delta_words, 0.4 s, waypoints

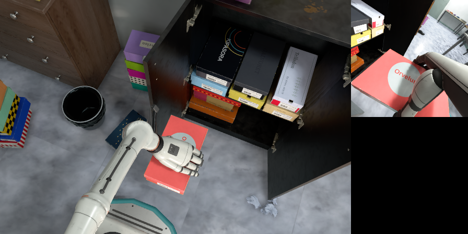R 15 1159 333, -1 99 16, 95 6 -31, 136, tips 22 -27 168, 30 158 171, 6 152 177, -18 151 172, -39 159 137. Base. Camera 1871, 0 92 38, 100 0 0

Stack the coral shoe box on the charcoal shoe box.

R right 1 up 1 tipaway 0t494513503i499485505m501487501r501489503 B594438483
